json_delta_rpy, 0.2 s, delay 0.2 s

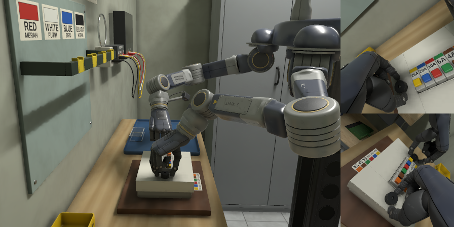R 472 48 97, 0 0 -100, -14 99 0, 15, tips 14 25 124, 15 67 125, 7 44 67, -10 41 58, -22 40 54. L 471 217 96, 0 0 -100, -100 -6 0, 16, tips 15 -25 124, 15 -69 125, 6 -44 73, -10 -40 65, -22 -39 59. Base. Camera 468 980 483, -1 -96 -26, -100 1 2

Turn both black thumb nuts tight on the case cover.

{"right": {"position": {"x": -0.1, "y": 0.4, "z": 0.0}, "rotation": {"roll": 0.2, "pitch": 0.2, "yaw": 20.5}, "grip": 0.16, "middle": {"middle_x": 0.0, "middle_y": -0.1, "middle_z": 0.9}, "ring": {"ring_x": 0.1, "ring_y": 0.0, "ring_z": 1.4}}, "left": {"position": {"x": 0.1, "y": 0.5, "z": 0.1}, "rotation": {"roll": 0.1, "pitch": 0.1, "yaw": 21.0}}}
